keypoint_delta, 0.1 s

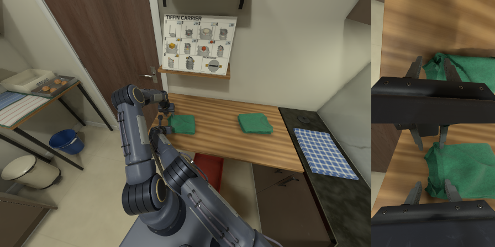R -131 678 556, 13 64 76, 99 -13 -6, 50. L -122 680 683, 13 96 23, 99 -12 -6, 47. Base. Head 29 49. Camera 720, 0 75 66, 100 0 0

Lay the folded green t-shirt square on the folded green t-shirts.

R499506499 L500506500 B500500500 E501500
